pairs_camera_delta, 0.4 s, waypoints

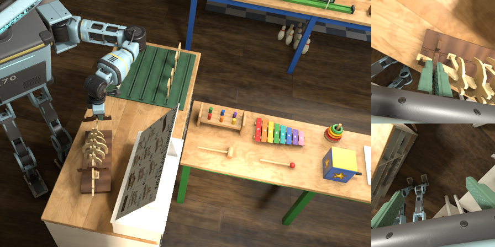R -789 122 1297, -9 58 81, -79 45 -42, 110. L -375 -31 1690, -9 57 82, 16 82 -56, 5. Base. Camera 1567, 9 -58 -81

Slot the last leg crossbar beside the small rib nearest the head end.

R: position x=+0 y=-1 z=+0 rotation rx=+0.0 ry=+0.1 rz=+0.0 | L: position x=-8 y=+28 z=-11 rotation rx=-0.4 ry=+2.0 rz=+2.8 grip=-5
